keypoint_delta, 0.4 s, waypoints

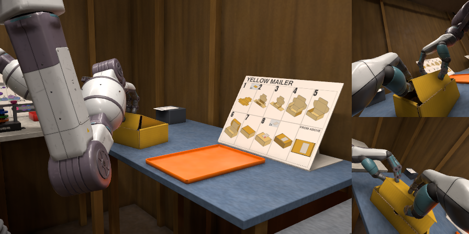R -194 240 1337, 6 95 32, 35 -32 88, 43, tips 22 27 153, 30 90 154, 6 91 154. L -254 244 1423, 82 54 -20, -57 79 -21, 1, tips 18 -46 152, 25 -67 153, 6 -68 152. Base. Camera 362, 0 19 98, 100 0 0

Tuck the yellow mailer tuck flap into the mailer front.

R500503500501498504498501496t499500500i500499500m500499500 L501498501495507499501501501t500501500i500499500m500500501 B500500500
